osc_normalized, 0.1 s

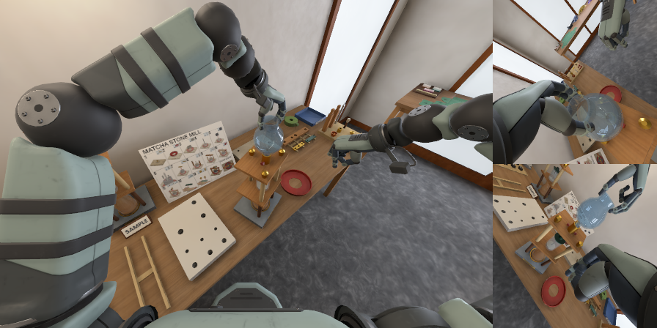R 444 -260 420, 0 0 -100, 62 79 0, 0, tips 17 37 68, 15 39 104, 5 36 63, -9 34 55. L 532 -72 505, 0 -1 -100, -58 82 -1, 45, tips 13 -7 105, 20 -65 105, 5 -65 105, -8 -36 46. Base. Head 0 49. Camera 133 -3 780, 66 0 -75, 0 -100 0

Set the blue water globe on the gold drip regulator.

[0.000, 0.000, 0.000, 0.000, 0.000, 0.000, 1.00, 0.000, 0.000, 0.000, 0.000, 0.000, 0.000, 0.000, 0.000, 0.000, 0.000, 0.000, 0.000, -0.001, -0.003, -0.028, 0.000, 0.000, 0.000, 0.24, 0.000, 0.000, 0.000, 0.000, 0.000, 0.000, 0.000, 0.000, 0.000, 0.000, 0.000, 0.000, 0.000, 0.000, 0.000, 0.000, 0.000]
